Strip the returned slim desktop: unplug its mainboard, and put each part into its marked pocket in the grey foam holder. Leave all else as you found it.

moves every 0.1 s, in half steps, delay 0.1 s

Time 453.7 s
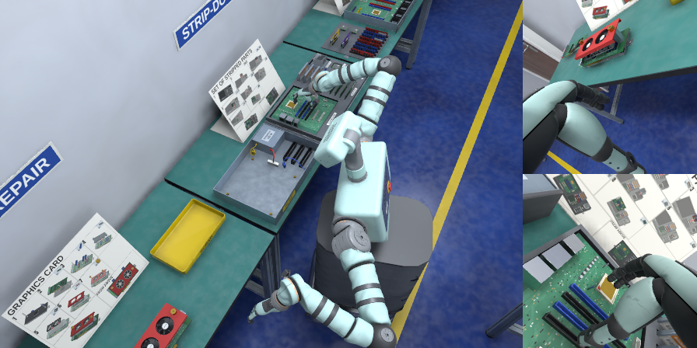C553 R532850618501600504414499551070t513498604i518580605m503581605e614774583 L486846367500600500596500529080t513510603i518411604m503410605e572821339

R500446531
R500464518
R500480508
R501490504500500500500
hold
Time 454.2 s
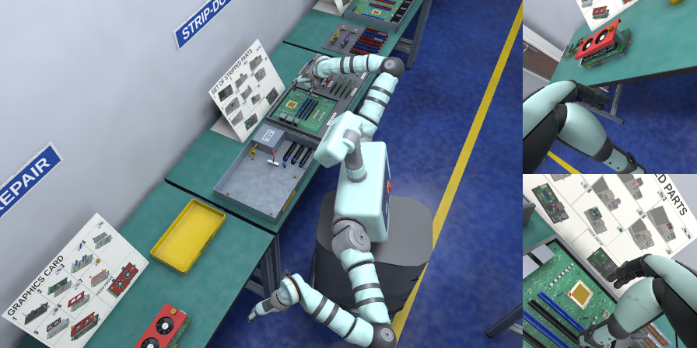C553 R531838624501600503414499551070t513498604i518580605m503581605e616775582 L486846368500600500596500529080t513510603i518411604m503410605e572821339

hold
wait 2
R504498501
R504500501
hold
hold
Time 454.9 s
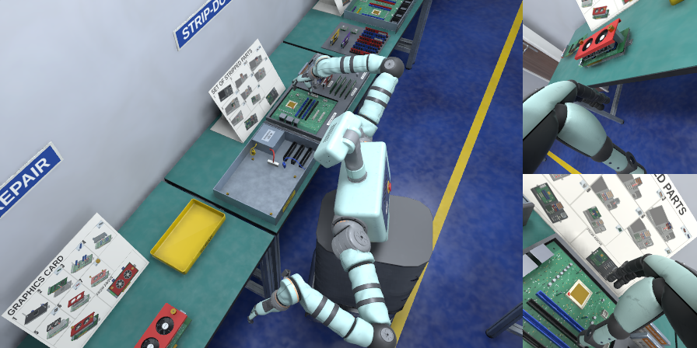C553 R531838625501600503414499551070t513498604i517580605m503581605e616775582 L486846367500600500596500529080t513510603i518411604m503410605e572821339

hold
hold
hold
hold
hold
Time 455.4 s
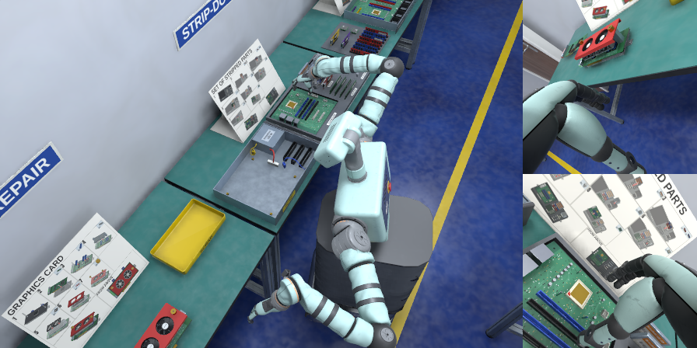C553 R531838625501600503414499551070t513498604i518580605m503581605e616775582 L486846368500600500596500529080t513510603i518411604m503410605e572821339

hold
hold
hold
hold
hold
